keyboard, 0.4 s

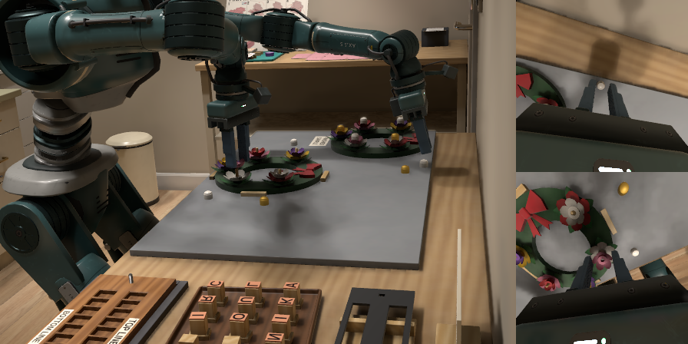R -66 377 1336, 0 100 0, -54 0 -84, 35. L 317 396 1403, 24 97 -6, -24 0 -97, 23. Base. Camera 453, -2 29 96, 100 7 0

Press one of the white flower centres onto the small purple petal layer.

R> f11 w1 x1 L> d1 f24 s1
